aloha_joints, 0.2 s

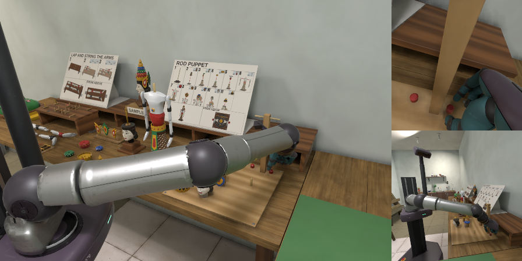R joints -10 83 67 42 -40 46 -13, 628 464 43, -28 20 -94, 58 82 0, 15, tips 15 26 124, 15 68 126, 6 43 74, -10 40 66, -21 39 60. Torso joints 586. Base. Camera 446 -421 592, -10 90 -42, 99 9 -4
[-0.178, 1.451, 1.164, 0.729, -0.697, 0.805, -0.222, 0.15, 0.015, 0.026, 0.124, 0.015, 0.068, 0.126, 0.006, 0.043, 0.074, -0.010, 0.040, 0.066, -0.021, 0.039, 0.060, 0.586, 0.000, 0.000, 0.000]

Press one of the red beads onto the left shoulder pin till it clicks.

[-0.182, 1.453, 1.164, 0.721, -0.696, 0.811, -0.225, 0.15, 0.015, 0.026, 0.124, 0.015, 0.067, 0.126, 0.006, 0.043, 0.074, -0.010, 0.040, 0.065, -0.021, 0.039, 0.060, 0.586, 0.000, 0.000, 0.000]
